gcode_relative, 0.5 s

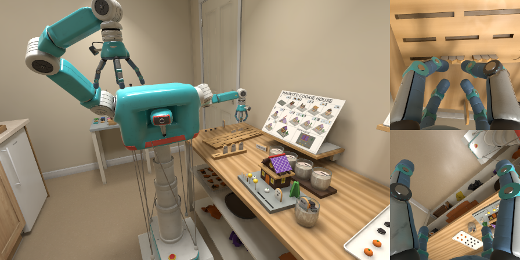R 371 -195 531, 0 0 -100, 0 100 0, 126, tips 0 -73 123, 72 0 123, 0 72 123, -72 0 123. L -190 702 114, 1 1 -100, 77 -64 1, 27, tips 0 20 123, 20 0 123, 0 -20 123, -21 0 123. Base. Camera 1098 -236 598, -87 36 -33, 40 92 -5

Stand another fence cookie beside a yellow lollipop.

T2 G91 G1 X-16.0 Y3.4 Z-46.4 A0.3 B0.2 C2.1 S27.2
